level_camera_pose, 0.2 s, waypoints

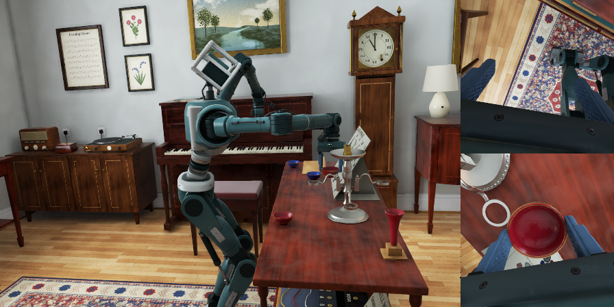R 403 442 1625, -7 99 -12, -87 -1 50, 73. L 150 348 2267, 0 100 -1, -1 -1 -100, 110. Base. Camera 592, -1 21 98, 100 6 0
R601610656493599488413499550073 L537587817500600499499499400110 B500500500

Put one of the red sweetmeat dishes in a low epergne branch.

R606610644496599487402499520067
